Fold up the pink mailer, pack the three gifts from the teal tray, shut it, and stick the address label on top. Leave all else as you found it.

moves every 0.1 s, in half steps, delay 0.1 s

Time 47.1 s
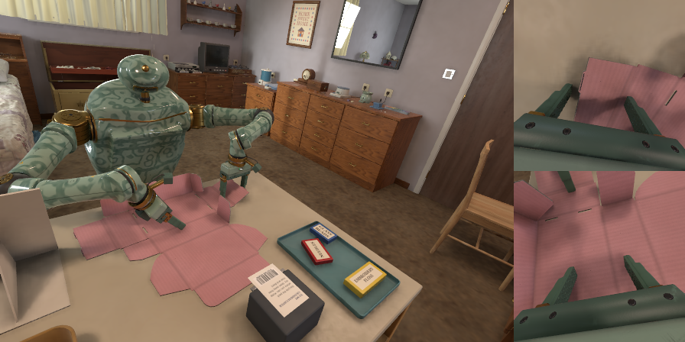C527 R458636416548577542567500425081e361610399 L499637467498600498429497430090e523580537

R500518500500500500500
R500518500
hold
hold
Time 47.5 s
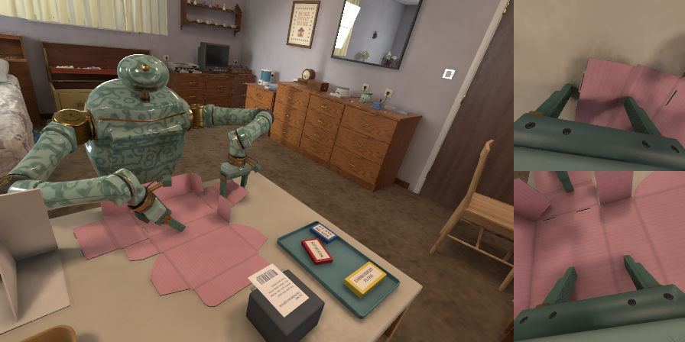C527 R458637416549576543566499425081e360611399 L499637467498600497429496430090e523580537

R500514500 L493506495
R500510500 L488504488
L482502483
L481498481
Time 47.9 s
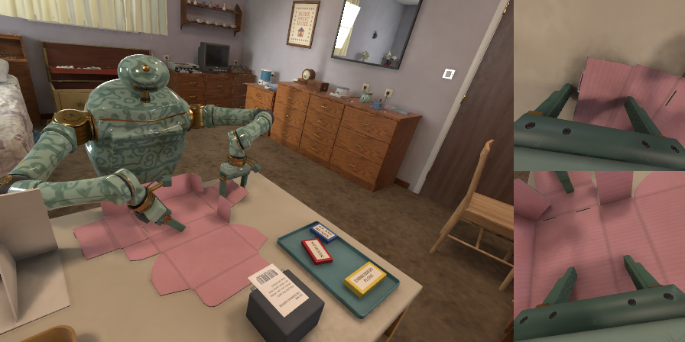C527 R458637416549576543566500425081e360611399 L498637466498600498429497429092e523580536

L486492488
L495486493
L496480497
L496476497
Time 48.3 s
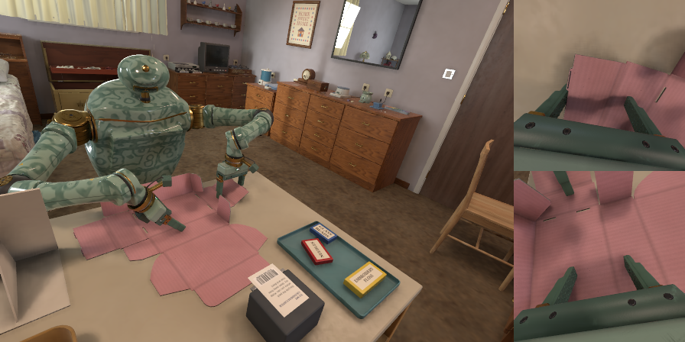C527 R458637416549576543566499425081e360611399 L495636464497600497429496430090e522579533

L495474495
L491472491
L486470486
L482468483
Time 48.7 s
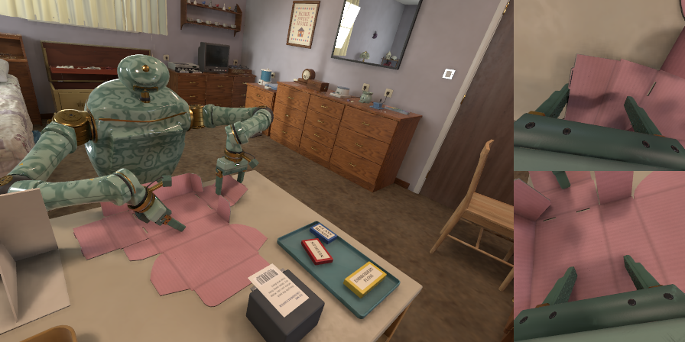C527 R458637416549576543566499425081e360611399 L494631463496600497429495430090e522577533

R500514500 L479472480497500504500
R500518500 L477476480495500505500
L477478478493500507500
L477474478490500511500
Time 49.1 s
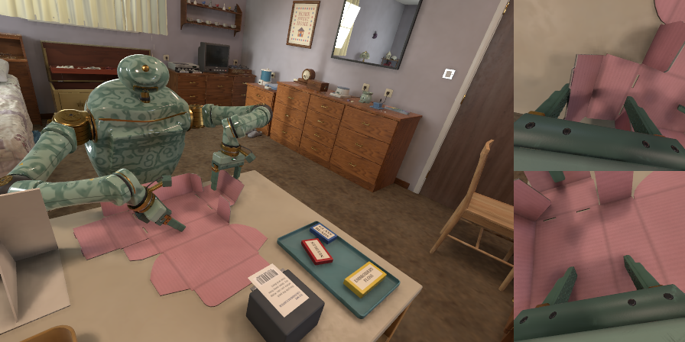C527 R458637416549576543566499425081e360611399 L490625459494600495429492430090e520574529

L475462478490500511500
L476448476490500511475
L476444476492500509500
L475452478492500509466
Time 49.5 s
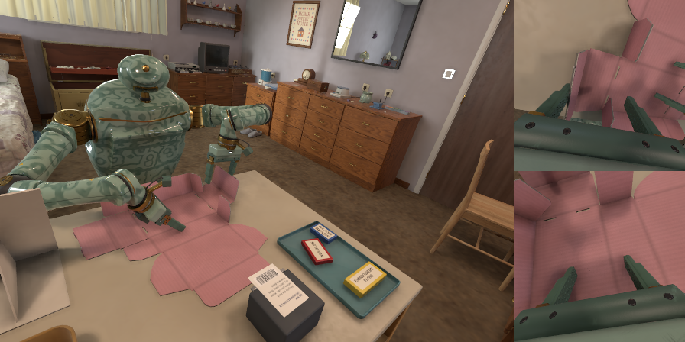C527 R458637416549576543566499425081e360611399 L485616455487598488430482431079e519573527

L472464475493500507500e493498483
L466472470493500507485
L461482463495500507500
L460490461495500507493
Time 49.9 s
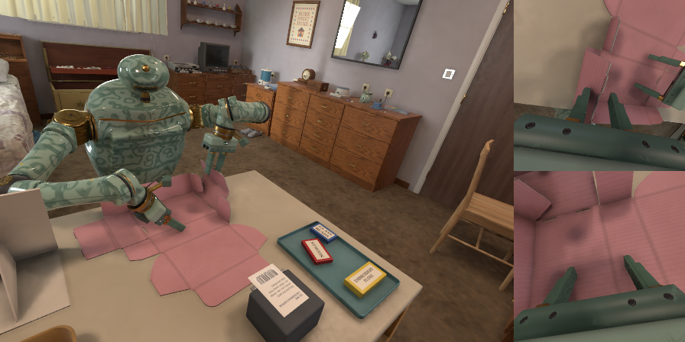C527 R458637416549576543566499425081e360611399 L479608449482597483431475432030e517571523

L459500463495500507500
L463506466495500505500
L477506478
L495500493
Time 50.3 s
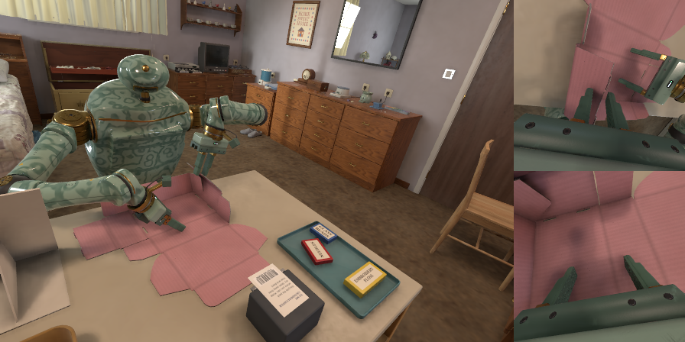C527 R458637416549576543566499425081e360611399 L470607442477595480432470433023e513572516

L514480512
L527460523
L527450523
R500516500 L516452515500500500514
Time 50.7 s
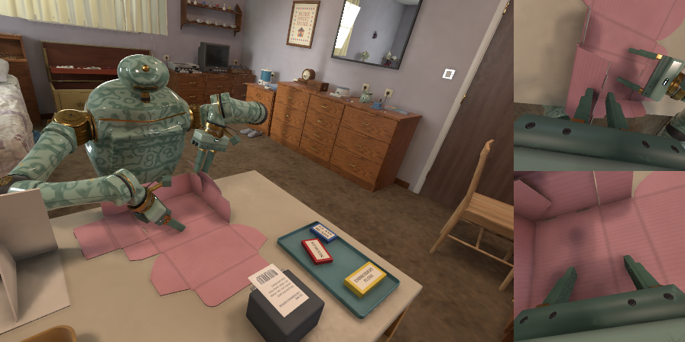C527 R458637416549576543566499425081e360611399 L472603443477595480433469433023e514570518

R500504500 L487476506505502495500
R498488500497496504500 L458504497510502489523
R491462492488478502500 L447524491510502487500
R482442483476460500503 L453534492510502487514
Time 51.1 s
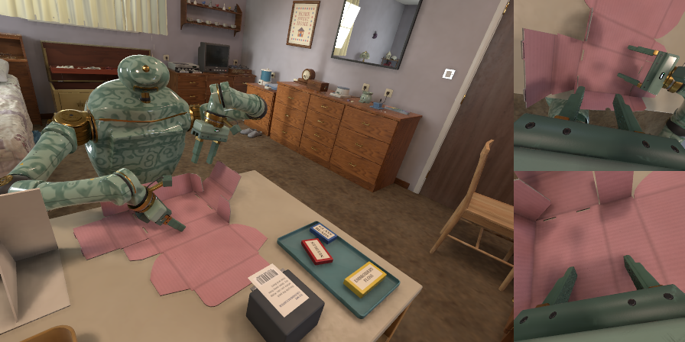C527 R458637416548577543567500426081e361610398 L470598445480597483431474432051e511565517

R478444470469450501500 L465544490510502487500
R480460458469448503500 L474552486510504487514
R484474451471448501500 L480556485512504488500
R484486447471448501500 L484554487512502486507
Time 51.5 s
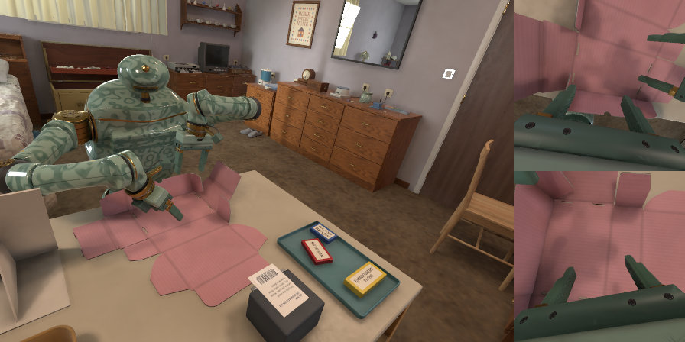C527 R454626410533585541588489453084e366596397 L462607442490599491428486432079e506565508

R484494447469450501500 L487542490510502487500
R482498446469450501504 L493528493508504489500
R480498446469448501500 L496514497505502493500
R480500446469448501500 L498504500
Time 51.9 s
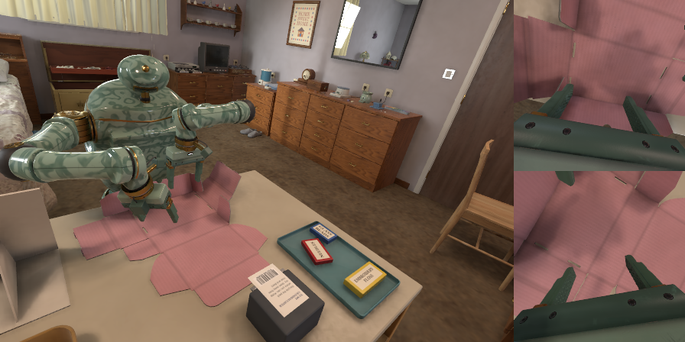C527 R451623398518593531598484492088e371586398 L459616440499600499426499433086e500566501

R478502446469448501500
R476502449469450501500
R477504464469450501500
R481504479471452501503
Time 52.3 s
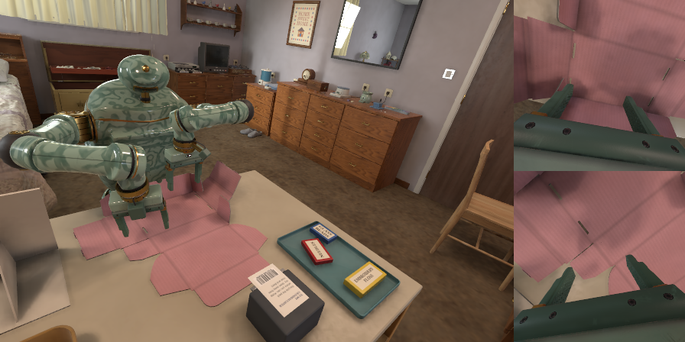C527 R446623386507599515594488533088e373579399 L459617440500600500426500433086e499565500

R489502492484470501500
R494500497494490501500
hold
R500498502
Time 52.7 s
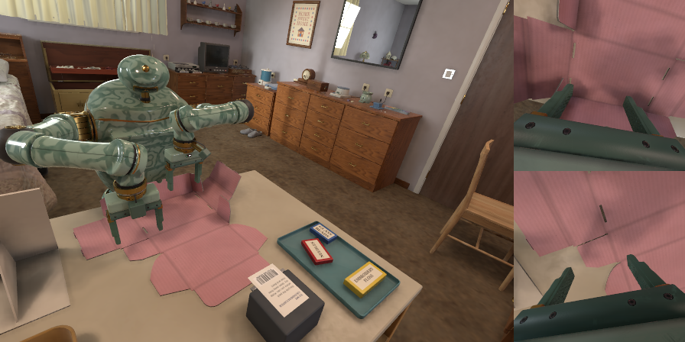C527 R443624383504600503583495555091e371576399 L459617440500600500426500433086e499565500

hold
hold
hold
L498518502
L495540503
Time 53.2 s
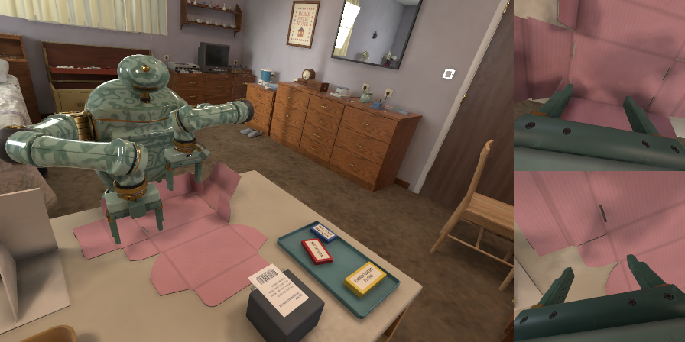C527 R443624383504600503583495555091e371576399 L459617440500600500426500433086e499565500

L495564503
L496574501
L496564501
L498544502
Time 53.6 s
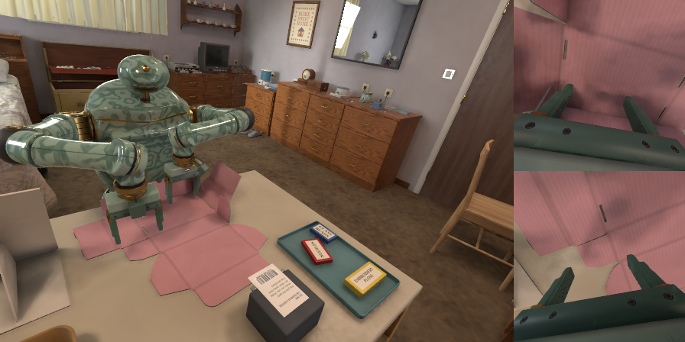C527 R443624383504600503583495555091e371576399 L458631440500600501426500433086e501573498

L500528502
L500520502e504520499
L500516500
L498514500
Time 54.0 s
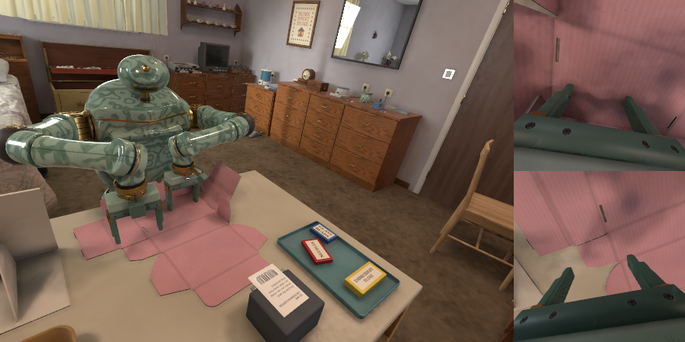C527 R443624383504600503583495555091e371576399 L458637440500600500426500433086e501578498

L500514502
hold
L508514513
R502500502 L518514525
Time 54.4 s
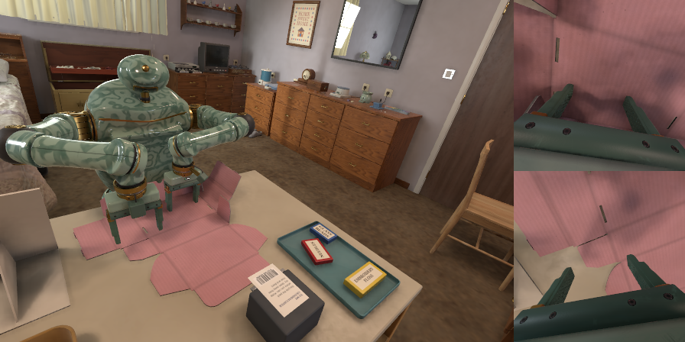C527 R443624383504600503583495555091e371576399 L458637440500600499425500433086e502578498

R508506511 L530514541
R518514525 L537514548
R525524536 L533514544502500500500
R530536541 L525514532
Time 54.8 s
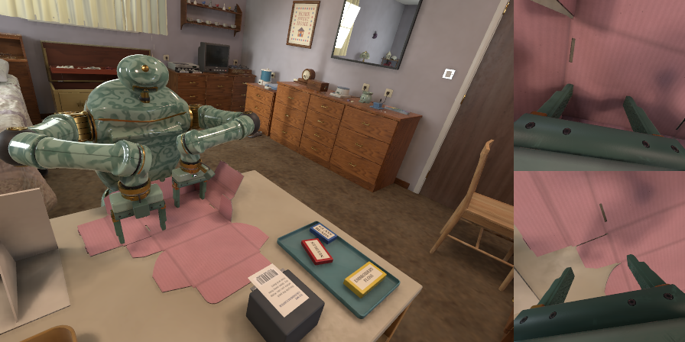C527 R445626387504600503583495555091e372577399 L463637447500600499425500433085e507578504

R527548535502500500500 L513514520
R519554523
R510546514
R505532507
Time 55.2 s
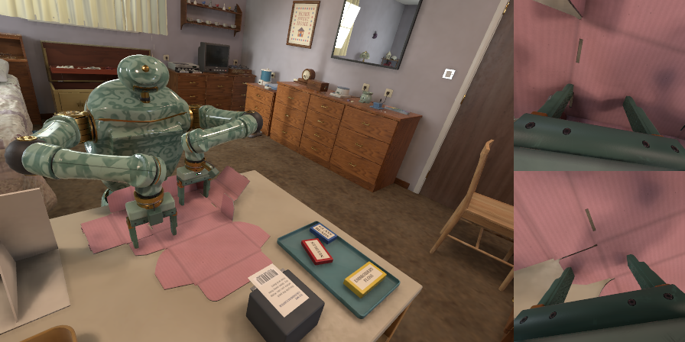C527 R450637393504600504583495555091e376583399 L465637450500600499425500434086e510577507

R501524504 L503514505
hold
hold
hold
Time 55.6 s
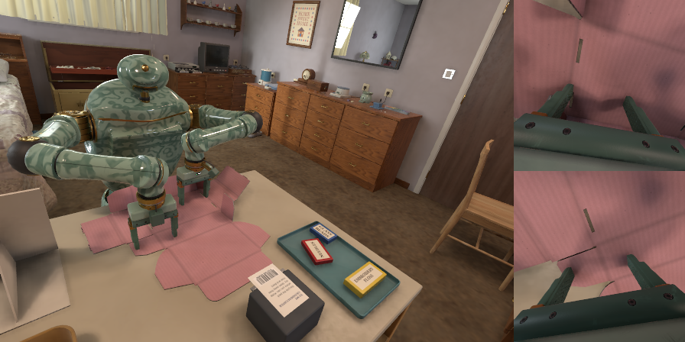C527 R450637393502600501583498555091e377583400 L465637450501600499425500434086e510578507

R501484504 L503490505
R500452502 L500466500502502500500
R489450492 L483456479
R475482482 L463470464
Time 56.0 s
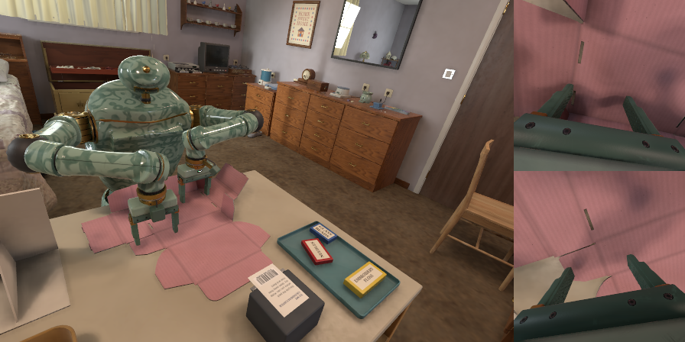C527 R451632393503600503583496555091e377581400 L466633449500600500425500434086e509576508

R472524475502502498500 L473506469500502500500
R475546478500504498500 L490532486
R487542490 L500534500
R494530497500502500500 L499522504
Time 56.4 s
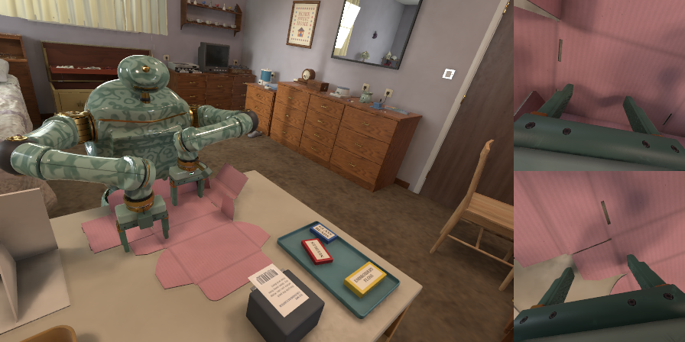C527 R445637388504600504584494554091e371583398 L461635444500600500424501435086e505575502

R498520500 L500516502
L500518498
R500520500 L500514498
hold
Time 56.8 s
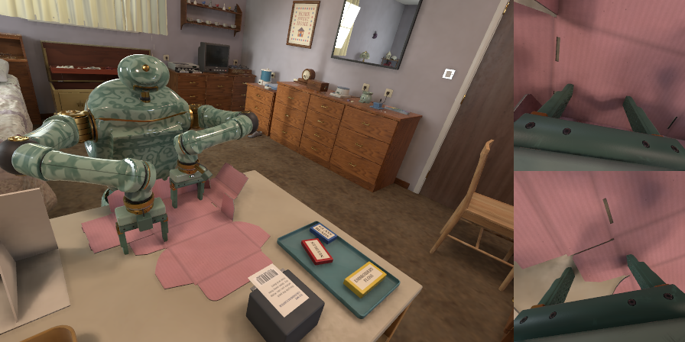C527 R445638388503600502584496554091e371584398 L461637445500600499424500435086e505577502

hold
R505514507
R512510514
R517504521
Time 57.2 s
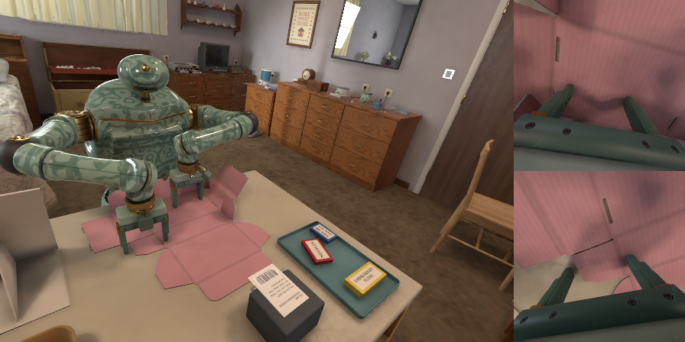C527 R445638388502600501584497554093e372583398 L461637445500600500424500435086e505577502

R520500526507500497497
R516492517505500497500
R512486514
R512478512
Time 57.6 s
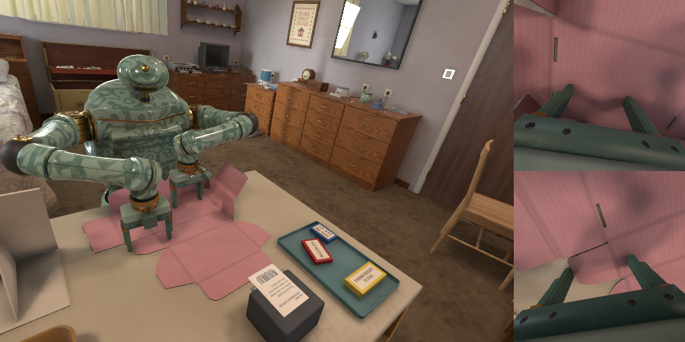C527 R447637391503600502584497554092e373583399 L461637444500600500424500435086e505577502

R512474512
R512470514
R514470516e510494504
R519470519
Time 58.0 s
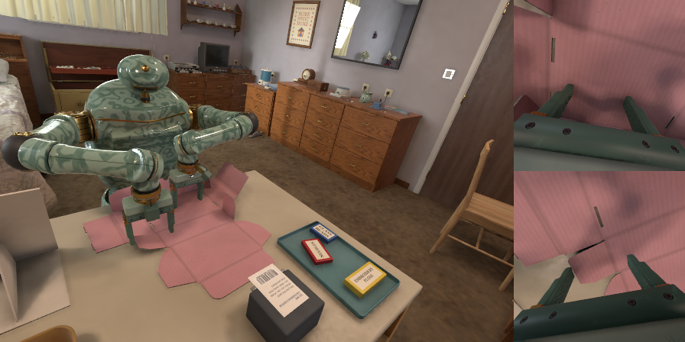C527 R448631392503600502584496554092e374580399 L461637444500600500424500435086e505577502

R522472524
R528476527
R531480531505502497500
R539484537509502493500
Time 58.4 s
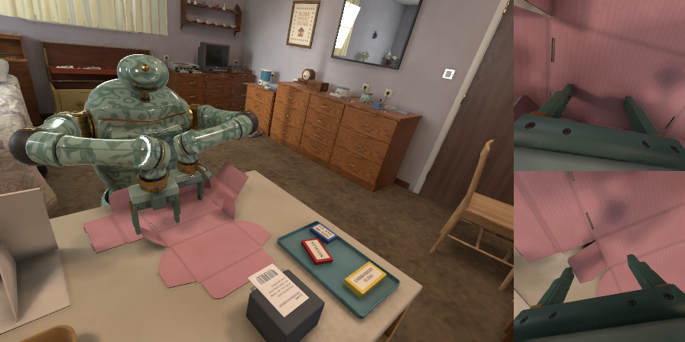C527 R452624395503600502584497554092e378577401 L461637444500600499424500435086e505577502

R540490539512502488478
R537500536515500484500
R530514529517500482477
R519522519519502481500
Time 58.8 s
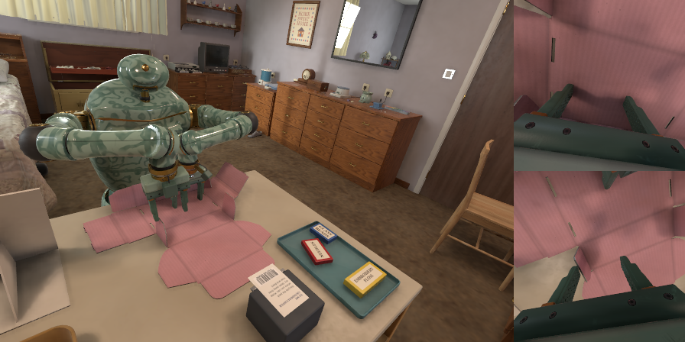C527 R459619402509599507584488554055e382575403 L461637444500600499424500435086e505577502

R514522514520502479495
R514532512517502481500
R514540512515502484500
R514534512512500486500
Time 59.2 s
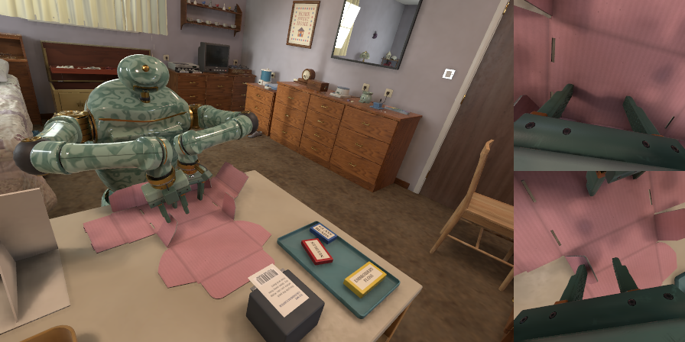C527 R463624405522596519581471550045e379583400 L461637444500600500424500435086e505577502

R511534510510500487500
R507536507508500491500
R506530503505500495500
R504518501
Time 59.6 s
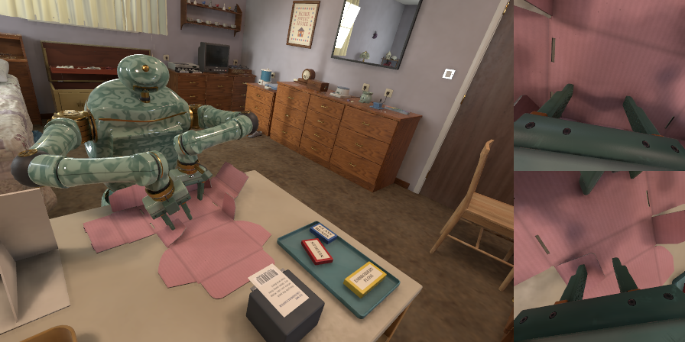C527 R465632407529592525579462549044e377591399 L461637444500600500424500435086e505577502

hold
hold
R498496498
R493468493
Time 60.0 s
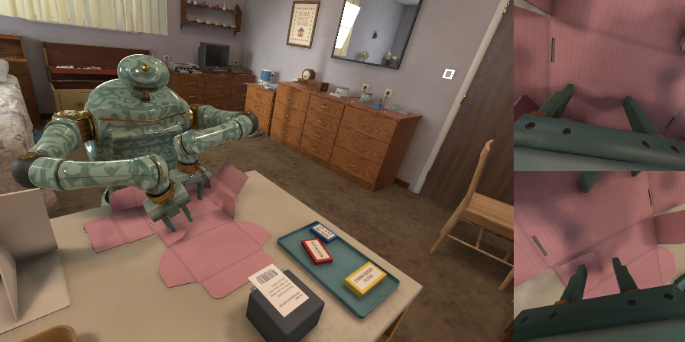C527 R465633407530592525578461548044e377593399 L461637444500600500424500435086e505577502

R484438487
R475432492
R470444499
R465450501
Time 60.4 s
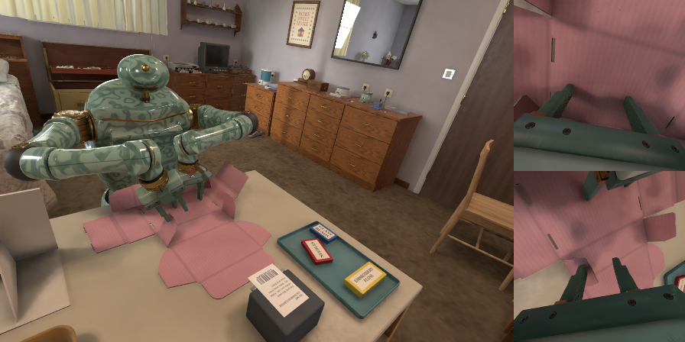C527 R461621406530592525579461548045e374587399 L461637444500600500424500435086e505577502

R461452502502504502488
R439468512506522511500
R417484523511542520476
R406492527512552524500
